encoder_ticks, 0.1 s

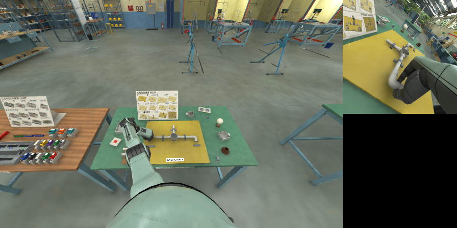R joints -30 45 34 -33 -98 119, 662 197 39, 0 -1 -100, 2 -100 1, 11, tips 20 34 149, 21 74 150, 9 54 76, -13 51 67. Torso joints 780. Base. Head 0 45. Camera 112 0 891, 71 0 -71, 0 -100 0
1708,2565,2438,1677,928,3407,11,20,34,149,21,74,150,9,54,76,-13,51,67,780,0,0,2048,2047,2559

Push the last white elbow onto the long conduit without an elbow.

1712,2574,2393,1679,963,3425,0,21,47,145,23,62,147,8,53,76,-13,51,67,780,0,0,2048,2047,2559
